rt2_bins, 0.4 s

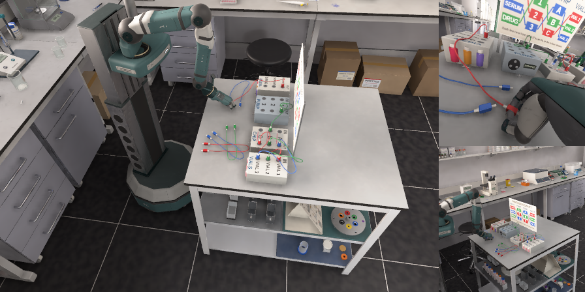R 476 153 -3, 9 39 -91, 98 -21 1, 2, tips 17 33 106, 18 57 108, 7 44 70. Base. Camera 1009 -1028 1173, -30 58 -76, 91 41 -5

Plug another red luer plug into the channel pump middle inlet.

0 128 127 127 90 136 171 253 128 128 128 128 128 128 128 128 128 128 128 128
